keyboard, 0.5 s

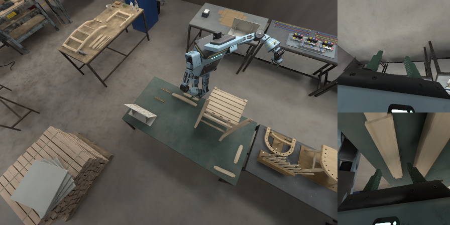R 286 1772 1072, -41 88 24, -51 0 -86, 70. L 1289 1307 1214, 41 91 4, -41 15 90, 60. Base. Camera 2402, -4 91 40, 100 5 0

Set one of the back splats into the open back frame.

R> a7 f31 w4
